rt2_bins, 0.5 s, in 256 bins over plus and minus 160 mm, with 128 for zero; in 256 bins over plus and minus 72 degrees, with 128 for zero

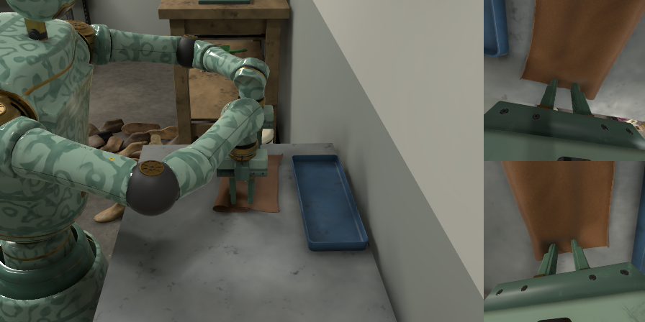R 556 -83 26, 0 0 -100, 100 2 0, 27. L 577 129 29, 0 0 -100, -100 -1 0, 27. Base. Camera 568 -981 704, -1 84 -54, 100 2 0

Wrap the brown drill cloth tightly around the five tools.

0 128 128 122 128 128 128 192 128 128 122 128 128 128 192 128 128 128
